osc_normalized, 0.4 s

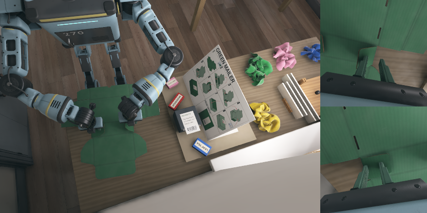R 536 -42 21, 0 0 -100, 5 100 0, 30. L 544 156 57, 1 0 -100, 5 100 0, 30. Base. Camera 862 177 1095, -34 13 -93, 20 98 7

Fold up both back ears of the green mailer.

[0.000, 0.000, 0.000, 0.000, 0.000, 0.000, 0.45, -0.008, -0.133, -0.248, 0.000, 0.000, 0.000, 0.45, 0.000, 0.000, 0.000]
